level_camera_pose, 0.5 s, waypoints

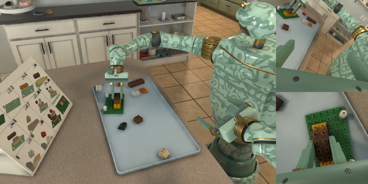R -103 654 909, 0 91 -42, -100 0 -1, 31. L 251 461 566, -32 25 91, 83 -40 40, 110. Base. Camera 707, 0 57 82, 100 0 0
R474664477500591458400500499031 L563615391468525591583460540110 B500500500

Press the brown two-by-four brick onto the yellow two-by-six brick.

R474662477500591458400500499042
